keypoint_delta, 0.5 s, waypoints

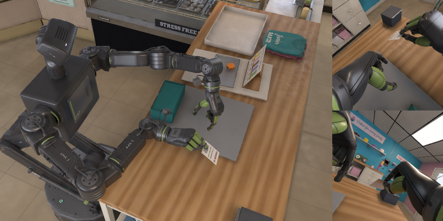R 150 953 669, 79 54 -29, 47 -84 -29, 0, tips 15 40 123, 17 51 125, 6 45 62, -10 43 56, -22 42 51. L 158 975 817, -42 91 -5, -64 -26 72, 47, tips 15 -4 124, 15 -89 126, 7 -44 74, -10 -40 66, -21 -39 60. Base. Camera 1114, 1 75 67, 100 -1 0

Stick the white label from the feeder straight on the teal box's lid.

R469539574519472495517461495t502506498i501491497m500500500r500500500l500500500 L503500501497499502503501496t500500500i500499500m500500500r500500500l500500500 B500500500
